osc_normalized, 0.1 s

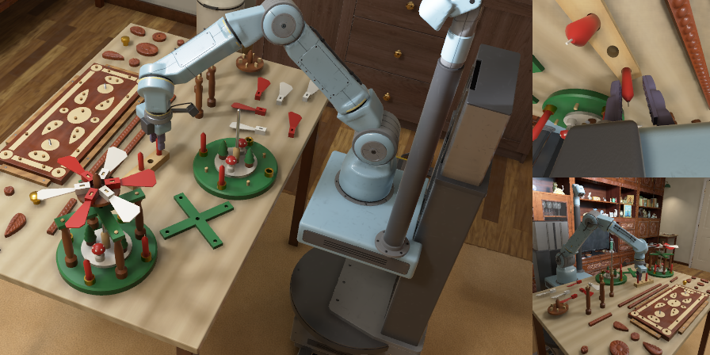R 576 223 62, -1 0 -100, 86 -50 -1, 27. Base. Camera -42 1327 1163, 20 -69 -69, -93 -35 8

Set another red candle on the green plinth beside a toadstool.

[0.000, 0.000, 0.000, 0.000, 0.000, 0.000, 0.24, 0.000, 0.000, 0.000]
